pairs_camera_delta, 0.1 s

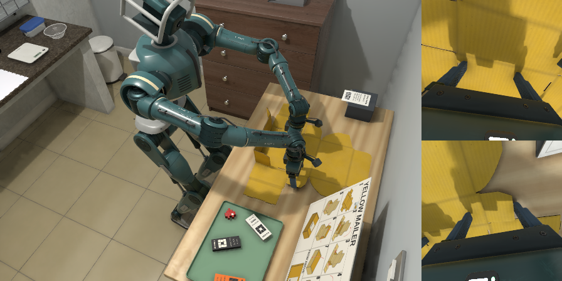R 342 136 1343, 23 64 73, -40 75 -53, 92. L 360 11 1466, 10 65 75, -41 72 -56, 104. Base. Camera 1153, -8 -66 -75

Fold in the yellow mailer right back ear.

R: position x=+6 y=-23 z=-3 rotation rx=+1.2 ry=-0.1 rz=-0.7 grip=-3 | L: position x=-1 y=+9 z=+15 rotation rx=+2.9 ry=+0.6 rz=-0.5 grip=+1 | base forward=+0 left=+0 turn_left=+0.0
